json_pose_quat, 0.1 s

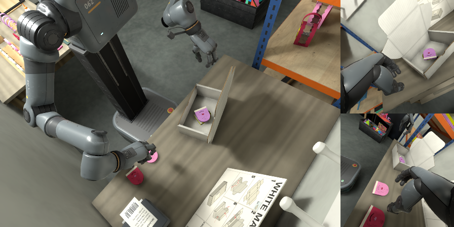R 427 -341 112, 1 0 -100, 31 95 0, 68, tips 16 4 123, 27 89 125, 6 89 124, -13 40 67. L 427 132 154, 0 -1 -100, -100 7 -1, 25, tips 17 -26 123, 25 -68 124, 6 -67 125, -13 -40 67. Base. Camera 741 -409 869, -37 32 -87, 82 55 -15
{"right": {"position": [0.427, -0.341, 0.112], "rotation": [0.006, 0.156, 0.988, -0.001], "gripper": 0.068, "thumb": [0.016, 0.004, 0.123], "index": [0.027, 0.089, 0.125], "middle": [0.006, 0.089, 0.124], "ring": [-0.013, 0.040, 0.067]}, "left": {"position": [0.427, 0.132, 0.154], "rotation": [0.003, 0.681, -0.732, 0.006], "gripper": 0.025, "thumb": [0.017, -0.026, 0.123], "index": [0.025, -0.068, 0.124], "middle": [0.006, -0.067, 0.125], "ring": [-0.013, -0.040, 0.067]}, "base": [0.000, 0.000, 0.000]}

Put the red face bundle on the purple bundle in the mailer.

{"right": {"position": [0.409, -0.387, 0.097], "rotation": [0.002, 0.126, 0.992, -0.002]}, "left": {"position": [0.427, 0.132, 0.155], "index": [0.026, -0.068, 0.124], "middle": [0.006, -0.067, 0.124]}}
